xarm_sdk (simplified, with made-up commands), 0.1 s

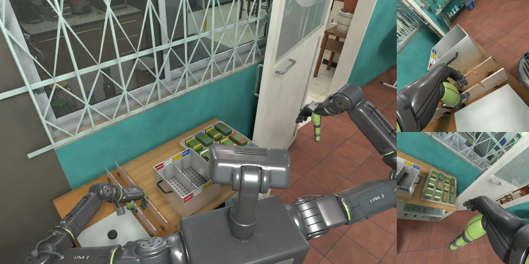R 344 -401 450, 0 0 -100, 100 0 0, 96, tips 15 -12 123, 21 106 124, 4 106 125, -13 107 122, -28 104 102. L 435 249 108, 4 -7 -100, -40 91 -8, 18, tips 15 -30 124, 24 -63 125, 6 -63 125, -10 -40 66, -21 -40 59. Base. Camera -328 207 1089, 75 -21 -62, -28 -96 -1
right.set_servo_cartesian([344.0, -400.9, 450.2, -179.9, 0.0, 90.0])
right.set_gripper_position(850)
right.move_thumb(14.9, -12.0, 123.1)
right.move_index(21.1, 105.6, 124.2)
right.move_middle(3.9, 106.3, 125.3)
right.move_ring(-12.6, 106.7, 121.6)
right.move_little(-28.2, 104.3, 102.2)
left.set_servo_cartesian([434.9, 249.1, 108.5, -175.4, 0.4, -156.5])
left.set_gripper_position(157)
left.move_thumb(14.8, -30.4, 124.2)
left.move_index(23.7, -63.0, 125.4)
left.move_middle(6.5, -63.2, 125.1)
left.move_ring(-9.9, -40.4, 66.1)
left.move_little(-21.1, -39.6, 59.1)
base.move(0.0, 0.0, 0.0)

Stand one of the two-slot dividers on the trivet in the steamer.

left.set_servo_cartesian([434.2, 247.0, 101.8, -175.4, 0.4, -157.0])
left.set_gripper_position(160)
left.move_thumb(14.9, -29.9, 124.2)
left.move_index(23.7, -62.8, 125.4)
left.move_middle(6.5, -63.2, 125.0)
left.move_ring(-9.9, -40.4, 66.3)
left.move_little(-20.8, -39.6, 59.1)
base.move(0.1, 0.1, 0.0)
